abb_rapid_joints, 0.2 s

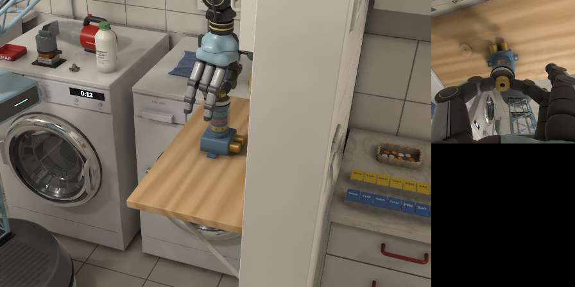R joints -36 44 -38 63 26 81 96, 835 229 1127, 0 0 -100, -8 -100 0, 23, tips 0 -26 157, 30 95 176, 0 21 159, -30 95 176. Torso joints 460. Base. Camera 1459 -909 1799, -41 74 -53, 87 50 2
MoveAbsJ [-36.1,43.6,-38.4,63.3,25.7,80.7,96.5], vmax, fine, tool0;
g_MoveTo 23.5;
Set_thumb [0.0,-25.8,157.0];
Set_index [30.3,95.0,176.4];
Set_middle [0.0,21.0,159.4];
Set_ring [-30.3,94.8,176.3];
Set_torso [460.2];
Set_base [0.0,0.0,0.0];

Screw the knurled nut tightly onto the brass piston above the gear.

MoveAbsJ [-38.4,44.8,-43.3,63.7,29.1,81.4,118.1], vmax, fine, tool0;
g_MoveTo 8.5;
Set_thumb [0.0,-19.4,154.4];
Set_index [30.3,95.5,176.2];
Set_middle [0.0,9.3,154.6];
Set_ring [-30.3,94.9,176.2];
